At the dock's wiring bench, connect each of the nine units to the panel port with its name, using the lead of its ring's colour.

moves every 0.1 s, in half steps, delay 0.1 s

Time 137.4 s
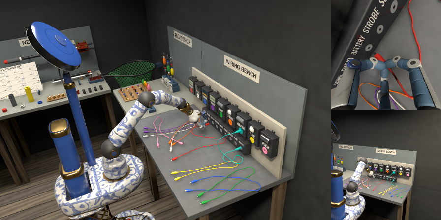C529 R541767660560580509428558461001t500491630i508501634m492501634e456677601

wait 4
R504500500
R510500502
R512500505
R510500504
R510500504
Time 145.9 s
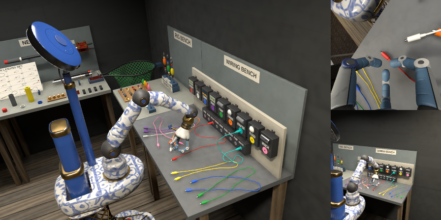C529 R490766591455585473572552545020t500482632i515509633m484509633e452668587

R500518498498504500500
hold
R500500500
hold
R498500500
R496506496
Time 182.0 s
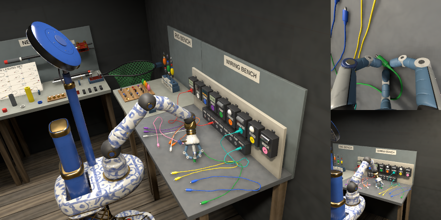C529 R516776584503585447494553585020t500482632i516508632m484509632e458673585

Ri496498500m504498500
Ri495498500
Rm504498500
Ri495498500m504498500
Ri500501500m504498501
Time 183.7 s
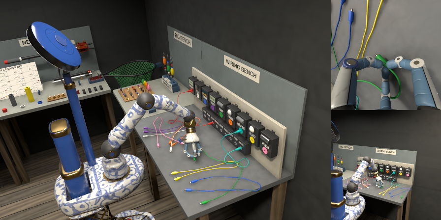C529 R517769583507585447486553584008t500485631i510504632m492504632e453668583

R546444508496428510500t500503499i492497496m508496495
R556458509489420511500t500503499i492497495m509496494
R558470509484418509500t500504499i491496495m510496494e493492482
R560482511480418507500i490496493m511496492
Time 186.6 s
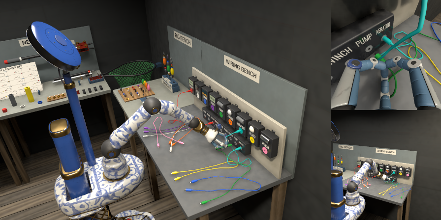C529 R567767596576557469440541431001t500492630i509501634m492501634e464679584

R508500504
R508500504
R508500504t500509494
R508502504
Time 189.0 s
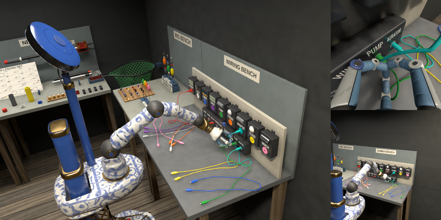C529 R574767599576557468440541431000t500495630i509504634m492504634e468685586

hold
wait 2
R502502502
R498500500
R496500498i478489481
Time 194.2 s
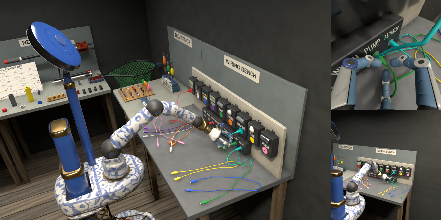C529 R572767599575557468440541431021t500482633i516509633m484510633e467684586

R472482505502502500500
R450476496510506500500
R437472481524516501500
R434476459544534504500
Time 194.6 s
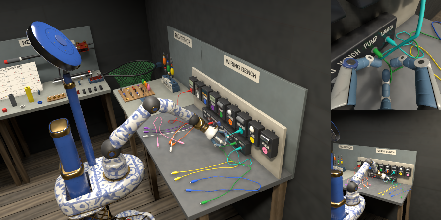C529 R565763599575559469438545435021t500482633i516509633m484510633e463678586

R439484445558548507500
R449488439560556507500
R455490438560560507500
R459494440558564509500
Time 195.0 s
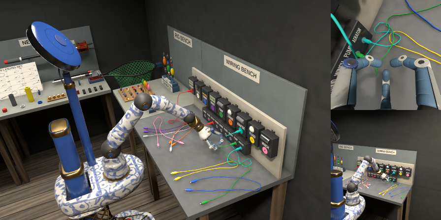C529 R552760587562573472422560482021t500482633i516509633m484510633e454668577

R463496440556566511500
R465496442552570511500
R469496444547572512500
R469498446543574514500
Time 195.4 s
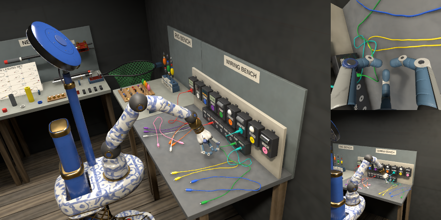C529 R543759575544587477425550544021t500482633i516509633m484510633e450664567

R469498446537576514500
R469496446533576516500e504506466
R470498448529578517500
R471500446525580517500
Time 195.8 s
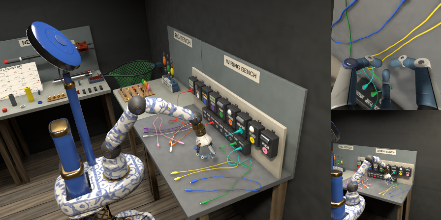C529 R536759563523596483460525588021t500482633i516509633m484510633e449664560

R470500449521580519500
R469498446515580521500
R471500447511582523500
R470500449507582522500
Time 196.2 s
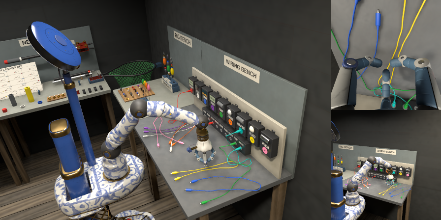C529 R528759551498600490524510596021t500482633i516509633m484510633e453667555

R471502447503580524500
R469502446497578526500
R467502444493580528500
R467502442489578527500
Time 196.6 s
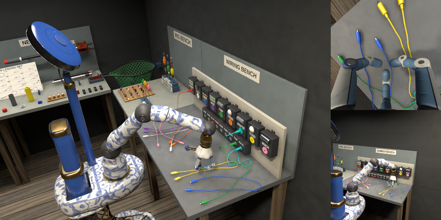C529 R520759539476597497573520566021t500482633i516509633m484510633e458673552

R467506438485576529500
R465510436480576531500
R465516436476572531500
R469528444477560527500
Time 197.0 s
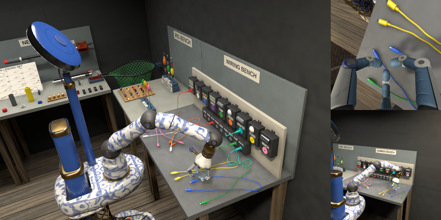C529 R512761526456590504589543514021t500482633i516509633m484510633e465682548

R476538459481546521500
R487536479489526513500
R496528494494510506500
R500514500
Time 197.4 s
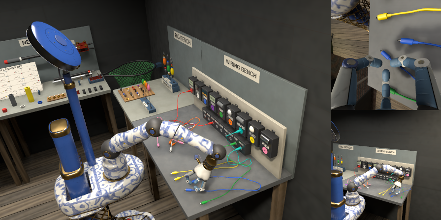C529 R508768521447585507584553490021t500482633i516509633m484510633e469688545

R500504500
hold
hold
R496504502
R492508502
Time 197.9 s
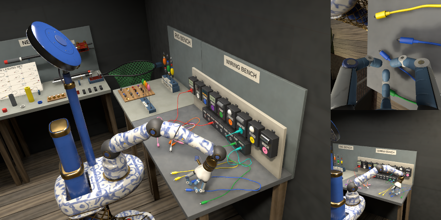C529 R508769521447585506584553489021t500482633i516509633m484510633e470689545

R490514504500502500500
R488522503500504500500
R490526502
R494524502
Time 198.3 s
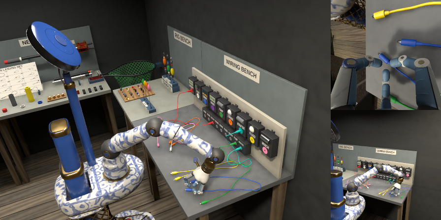C529 R506773521447585507584553488021t500482633i516509633m484510633e469689545

R498520500
R500516500
R500512500
R500510500
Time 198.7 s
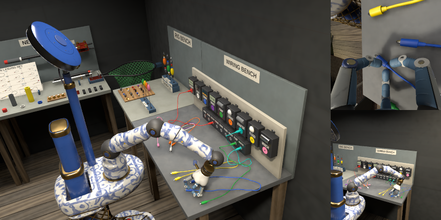C529 R506776521448585507584553488020t500482632i516509632m484509632e470690545

hold
Ri499501500
hold
Ri499501501
Rt500500501i497500501m502500501
Rt500499500i496499500m504499500
Ri495499500
Ri495498500m505498500
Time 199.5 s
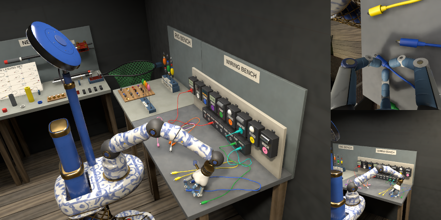C529 R506776521448585507584553488018t500481632i514507632m486507632e470690545

hold
Rt500500501i496499501m504499501
Ri495499500m504499500
Ri500501500m505499500
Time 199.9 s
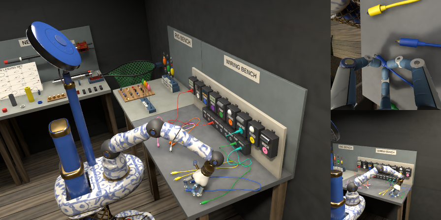C529 R506777521448585507584553488012t500480632i510505633m490505633e470690545

Ri498500499m501500499
Rt500504499i494498496m505498496
hold
hold
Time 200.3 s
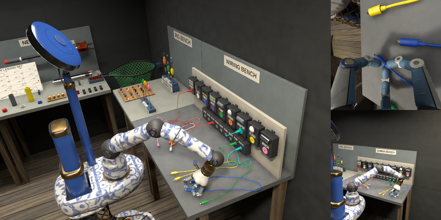C529 R506777521448585507584553488011t500480632i510505633m491504633e470690545

R498494502
R500478504500502500500
R503450516496512496500t500502500i494498497m506498497
R508430532492522494500t500502499i493498496
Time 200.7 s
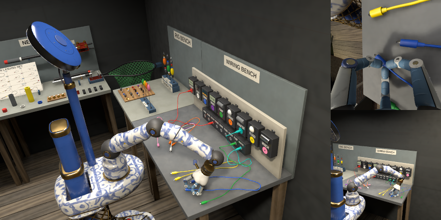C529 R506775522448585508584553487008t500483631i509504632m491504632e469689545

R515430561489536489500t500503499i493497496m508497496
R522440585485550487500t500503499i491497495m509497495
R525454599485560485500t500503499i491496494m509497494
R527470601487566485500t500504499i489496493m510496493
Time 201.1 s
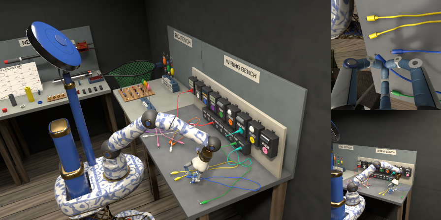C529 R509761534457589512581544462006t500485630i509503633m491503633e463678552

R527480599489570485500m511496492
R527484599493572488500t500504499i488495492m512495492
R525488595497572488500t500503499i487496491m513496491
R527490595498576490500t500503499i486495490m514495490
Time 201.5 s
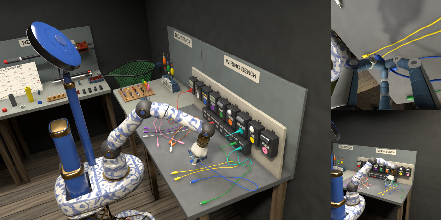C529 R515756556475595520555531423003t500489629i508501633m491501633e457670562

R527492593502576492500t500504499i485495490m515495490e469474527
R527494593506576492500t500504498i484495489m516495489
R528496591510576492500t500505498i483495488m517495488
R528498591514574495500t500506497i482494487m518494487
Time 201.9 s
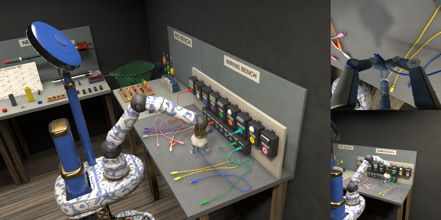C529 R523755579498595530501530405002t500490629i508501633m491501633e449663571

R530500592518574497500i482493486m519494486
R529502594522572499500t500507496i481493485m520493485
R529504596526570501500t500508495i480492483m521493483
R531508596528568501500i479492482m521492482
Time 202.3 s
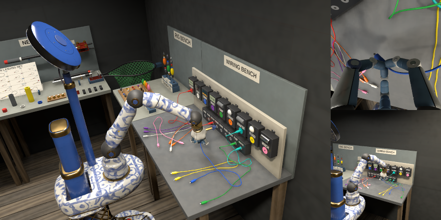C529 R529754597516591537458540419002t500490630i508500634m492500634e446661575

R535514598530566501500t500509494i478492481m522492481
R539518598532560504500
R544528592532554504500
R548538586530548503500
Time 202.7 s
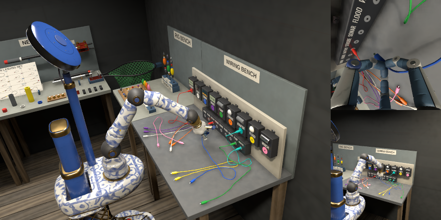C529 R538757620535582545424553463001t500491630i508501634m492501634e448664584

R549542566522534503500
R548540544514520501500
R537528526
R525518513
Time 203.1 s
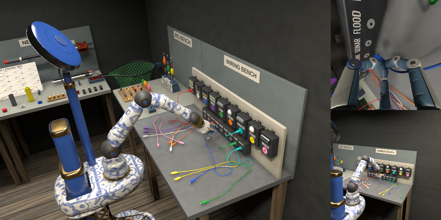C529 R547765633543577547417554487001t500491630i508501634m492501634e455670588

Rt500508495i479492483m520492483
R504504500t500505497i482494487m518494487
hold
Rt500506496
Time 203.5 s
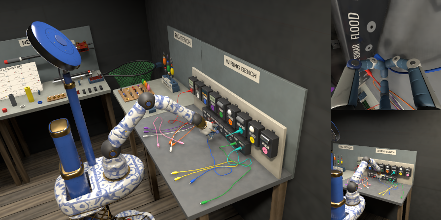C529 R551767634544576547417555488001t500491630i508500635m492500635e458673589

Rm518494486
Ri482494486
hold
R504500502
R508500504
R510500504
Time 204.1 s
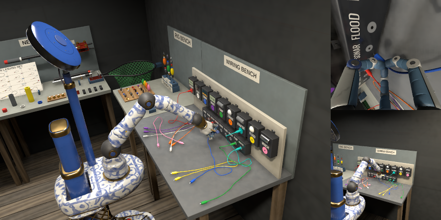C529 R551767635544576547417555488001t500491630i508500635m492500635e458674589

R510500502
R510500502
R510500504
R510500504
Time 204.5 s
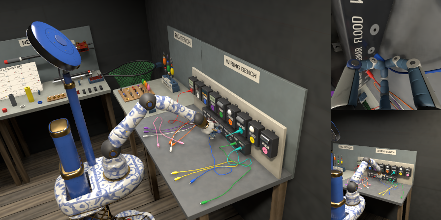C529 R554767635544576547417555488001t500491630i508500635m492500635e459675590

R510500504
R510500504
R508500504
R508498504
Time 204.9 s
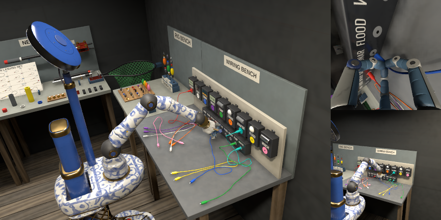C529 R556768636544576547417555488001t500491630i508500635m492500635e460677591

R508498502
R510500502t500507496i481493485m519493485
R514500505t500508495i479492483m520492483
R514500507t500509494i478491481m522491481
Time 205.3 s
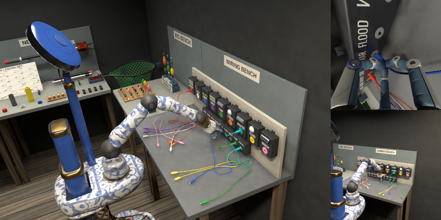C529 R557767637544576547417555488001t500491630i508501635m492501635e461678592

R514500507t500509493i477490480m523490480
R516500507t500509493
R514500507
R516500507
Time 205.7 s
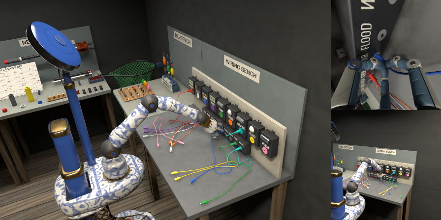C529 R558767637544576547417555488000t500492630i508502635m492502635e462679593

R518502509
R522502509
R523502511
R502504502
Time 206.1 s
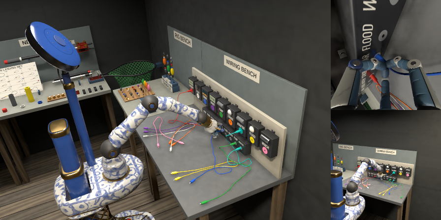C529 R559767637544576547417555488000t500494630i508504635m492504635e462680593

hold
hold
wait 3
R502502502
R496502500
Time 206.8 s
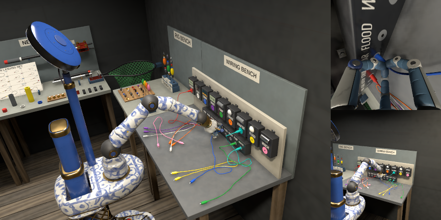C529 R558767637544576547417555488000t500492630i508502635m492502635e462679592

R494502498
R492502498
R492500498
Rm523491479
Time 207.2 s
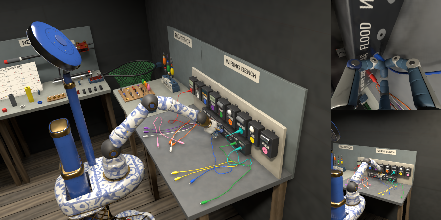C529 R558768637544576547418555488001t500491631i508500635m492500635e461678592

R494498498t500511492
hold
hold
hold
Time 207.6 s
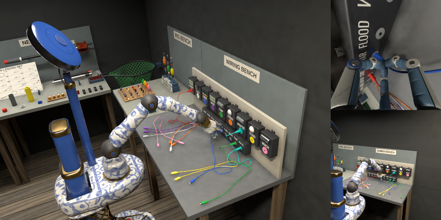C529 R557768637544576547417555488001t500491631i508500635m492500635e461678592

Ri476491479
hold
hold
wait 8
Rt500511492i478491480m522491481
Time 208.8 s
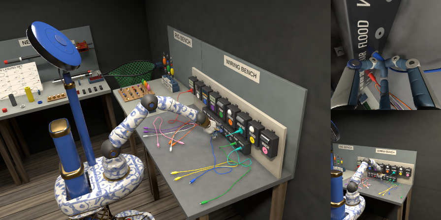C529 R557767637544576547417555488001t500490632i508499635m492500635e461678592

Rt500504496i487496488m512496488
Rt500496499i501504495m499504495
Rt500492501i508508497m492508497
Ri509509498m491509499
Ri509509500m492508501
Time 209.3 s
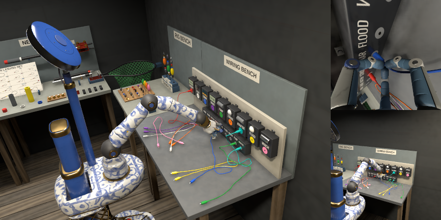C529 R557767637544576547417555488009t500486631i511504631m489504631e461678592

Ri503505501m497504501
Ri500502501
hold
Ri499499500
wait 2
R498496496
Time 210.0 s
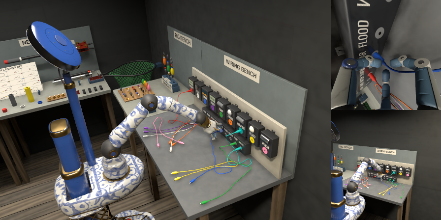C529 R557767637544576547417555488020t500482633i516509633m484509632e461678592

R492488492
R481478479498498500500
R464468460492490498500
R455464446480476493500
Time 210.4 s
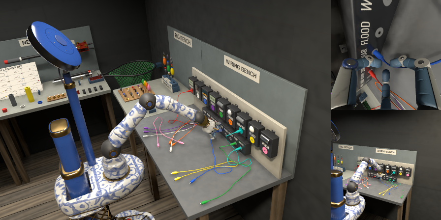C529 R553763632544577547418556485020t500482633i516509633m484509632e457673589

R453472434464456490500
R455484428455442488500
R460490426451434488500
R465494430452430490500
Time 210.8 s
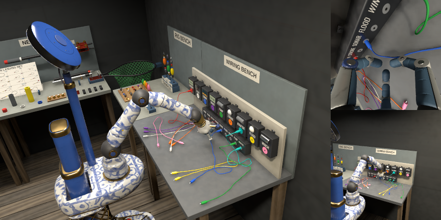C529 R543759617535586538438552441020t500482633i516509632m484509632e450666585

R469496432454426494500
R471498435456424496500
R473498437458422498500
R475498437462422502500
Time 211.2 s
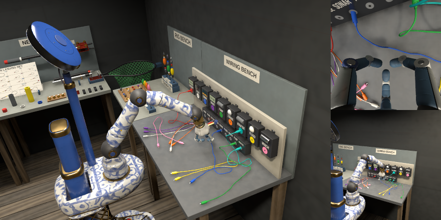C529 R537758605523594527478532408020t500482633i516509632m484509632e449665583

R475500439464420504500
R475500439468418506500
R475500439471418511500
R477500437473418515500
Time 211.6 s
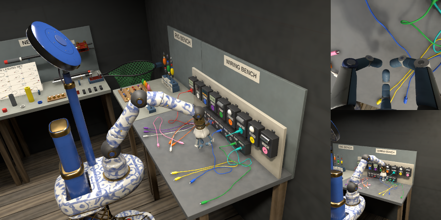C529 R530758589506599510541507409020t500482633i516509632m484509632e451665579

R479502439477418517500
R479502439481418519500
R477500439485418521500
R477502437487420525500
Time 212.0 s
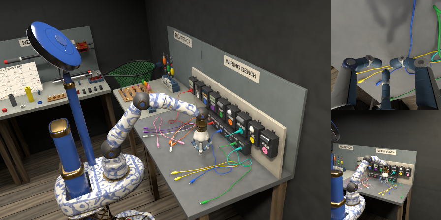C529 R525758575491599495586505449020t500482633i516509632m484509632e454667576

R477504435489420527500
R479504433492420532500
R477504431496422534500
R475508429498424536500
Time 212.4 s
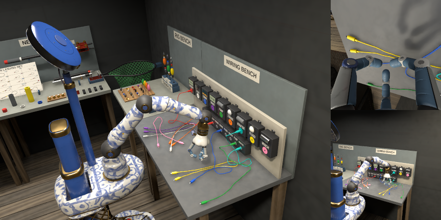C529 R519759560476595480597525504020t500482633i516509632m484509632e458671572

R474510425502426538500
R476518425504430540500
R481530437504440536500
R486538455503456528500
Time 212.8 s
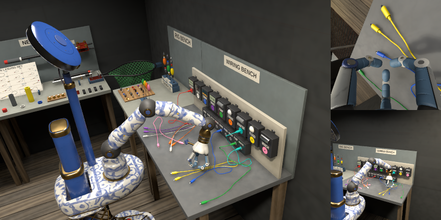C529 R514762546465588469576546546020t500482633i516509632m484509632e461673568

R491536476501476516500
R498528492500490506500
R500514500
hold
